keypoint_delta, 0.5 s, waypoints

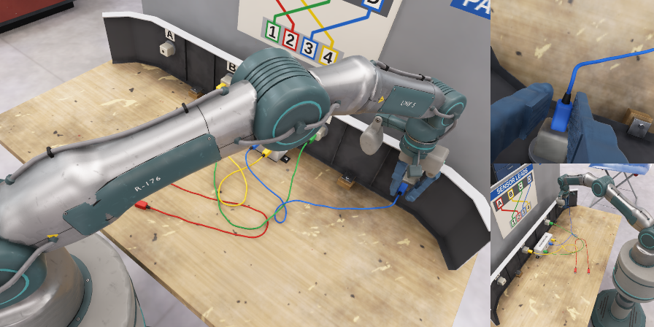R 420 656 530, 9 99 -6, -79 11 60, 22. Base. Camera 1594, 6 75 66, 100 -9 0

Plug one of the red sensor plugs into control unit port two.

R462466491510499497491501505 B500500500
